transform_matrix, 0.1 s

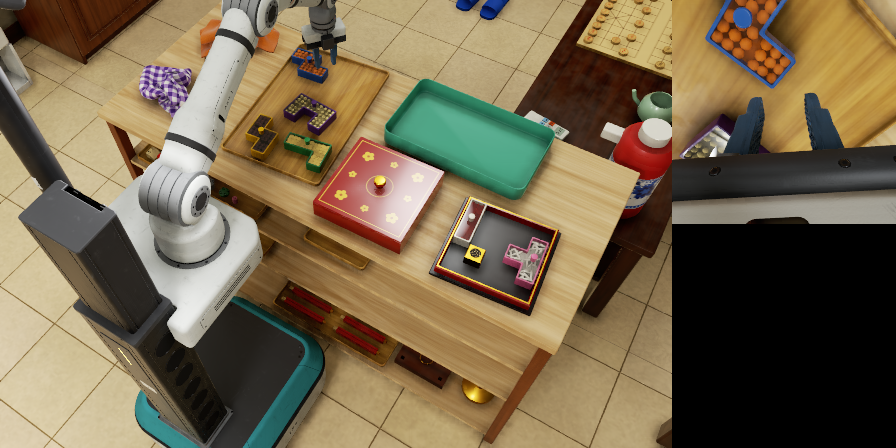R 739 88 85, 0 -1 -100, 76 -65 0, 36. Base. Camera -400 -681 1314, 46 31 -83, 52 -85 -2
matrix: 0.645 0.764 -0.002 0.739 0.764 -0.645 -0.010 0.088 -0.009 0.005 -1.000 0.085; gripper: 0.036
base: 0.000 0.000 0.000

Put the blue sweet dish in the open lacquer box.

matrix: 0.645 0.764 0.001 0.756 0.764 -0.645 -0.006 0.136 -0.004 0.005 -1.000 0.084
base: 0.000 0.000 -0.001
